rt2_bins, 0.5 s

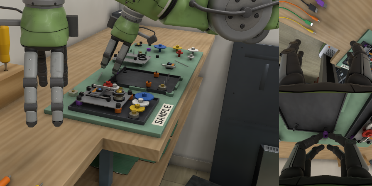R 523 -2 61, 33 10 -94, -25 97 2, 12, tips 18 -13 146, 18 15 146, -18 10 145, -18 -11 145. L 434 404 143, 0 0 -100, 51 -86 0, 126, tips 18 74 147, 18 -74 147, -18 -74 147, -18 74 147. Base. Camera 120 814 374, 32 -86 -40, -92 -38 6

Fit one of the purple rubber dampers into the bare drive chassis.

0 128 128 124 130 129 128 255 128 128 128 128 128 128 128 128 128 128 128 128 128 128 128 128 128 128 0 128 128 128 128 128 128 128 128 128 128 128 128 128 128 128
